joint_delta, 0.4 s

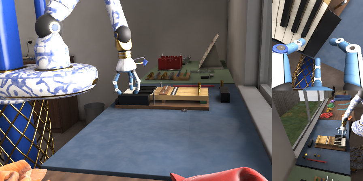R joints -55 37 -33 138 71 21 49, 349 130 851, 5 2 -100, 0 -100 -2, 72, tips 0 -44 147, 37 22 146, -38 22 147. Torso joints 585. Base. Camera 676 -1066 1137, -23 95 -23, 97 23 -5

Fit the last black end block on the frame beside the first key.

R478532442353299613510503t500499500i501501500m499501500 B500500500
